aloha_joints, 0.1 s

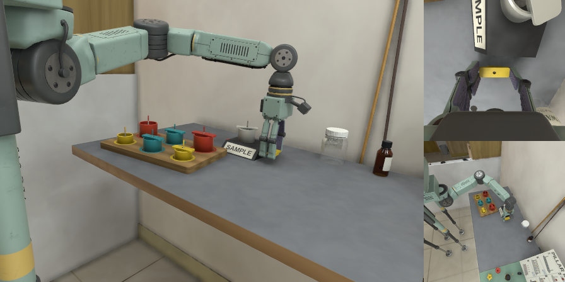R joints -17 103 97 90 77 83 22, 715 -265 36, 0 0 -100, 100 -7 0, 59. Torso joints 598. Base. Camera -43 -545 273, 81 52 -27, 55 -83 6
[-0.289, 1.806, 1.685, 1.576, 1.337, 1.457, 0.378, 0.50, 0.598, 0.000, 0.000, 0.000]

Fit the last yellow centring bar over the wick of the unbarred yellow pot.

[-0.317, 1.864, 1.636, 1.588, 1.280, 1.503, 0.317, 0.45, 0.598, 0.000, 0.000, 0.000]
